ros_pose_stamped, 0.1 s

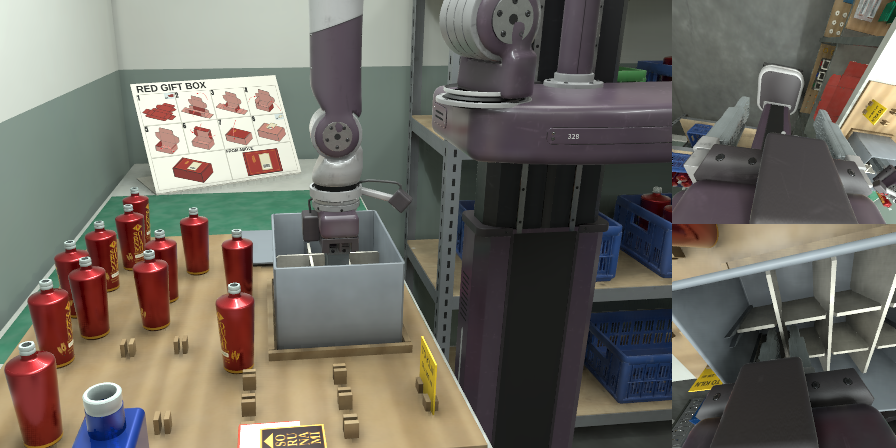R 111 -401 901, 0 1 -100, -100 0 0, 18. L 350 13 1072, 0 0 -100, 0 -100 0, 94. Base. Camera 912 -492 1277, -94 11 -33, 11 99 0
right_pose: {position: {x: 0.1112, y: -0.4008, z: 0.9010}, orientation: {x: -0.708, y: 0.706, z: 0.002, w: 0.003}}
right_gripper: {position: 0.0179}
left_pose: {position: {x: 0.3504, y: 0.0125, z: 1.0718}, orientation: {x: -1.000, y: 0.000, z: 0.000, w: 0.001}}
left_gripper: {position: 0.0940}
base: {forward: 0.0000, left: 0.0000, turn_left: 0.000}

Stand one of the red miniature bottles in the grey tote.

right_pose: {position: {x: 0.1096, y: -0.4043, z: 0.9279}, orientation: {x: -0.708, y: 0.706, z: 0.001, w: 0.003}}
left_pose: {position: {x: 0.3504, y: 0.0124, z: 1.0718}, orientation: {x: -1.000, y: 0.000, z: -0.001, w: 0.001}}
